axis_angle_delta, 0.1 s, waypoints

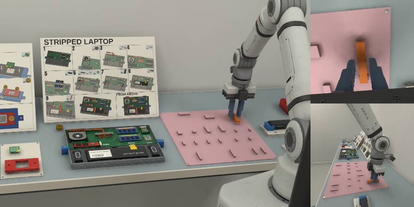R 590 -202 28, 1 1 -100, -25 -97 -1, 22. Base. Camera -715 975 923, 75 -47 -46, -49 -87 8

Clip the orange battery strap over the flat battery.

position: 0.0 0.0 0.1; rotation: -0.27 0.76 0.59 0.8; gripper: 0.0
base: 0.0 0.0 0.0
